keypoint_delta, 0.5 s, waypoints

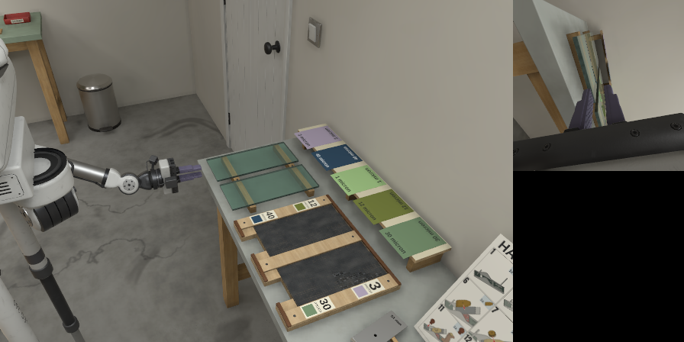R -190 862 1097, 94 3 33, 2 -100 4, 18. Base. Camera 1732, 0 62 79, 100 -1 0

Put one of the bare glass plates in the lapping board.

R490527509497491512495491509 B500499500
